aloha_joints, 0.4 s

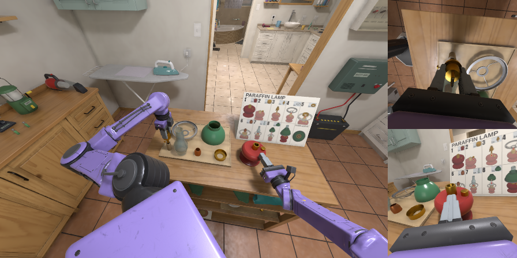R joints 92 -9 32 66 127 -53 22, 582 188 110, 40 91 -8, 91 -40 0, 0. L joints 118 133 71 123 -59 -128 -11, 238 555 148, 0 0 -100, 75 66 0, 33. Torso joints 830. Base. Head 57 46. Camera 94 67 687, 38 58 -72, 83 -55 0
[2.068, 2.328, 1.242, 2.148, -1.031, -2.239, -0.198, 0.35, 1.603, -0.165, 0.565, 1.146, 2.220, -0.925, 0.385, 0.00, 0.830, 0.000, 0.000, 0.000, 0.988, 0.801]

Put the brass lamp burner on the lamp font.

[2.042, 2.281, 1.285, 2.113, -0.984, -2.249, -0.136, 0.00, 1.594, -0.168, 0.560, 1.138, 2.215, -0.922, 0.389, 0.00, 0.830, 0.000, 0.000, 0.000, 0.988, 0.801]
